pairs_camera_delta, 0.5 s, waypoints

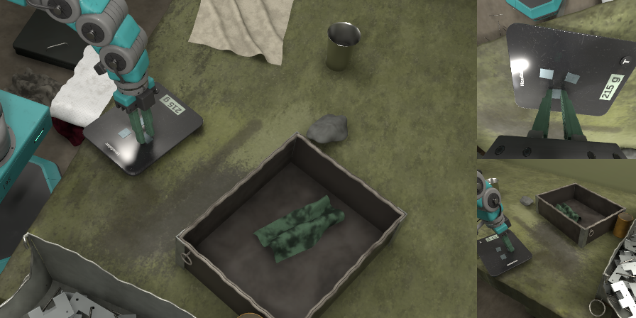R -199 -53 1629, 9 68 73, 65 -59 48, 17. Camera 1341, 8 -58 -81

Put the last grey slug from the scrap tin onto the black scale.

position x=+0 y=+1 z=+1 rotation rx=-0.4 ry=+0.1 rz=-0.2 grip=+15
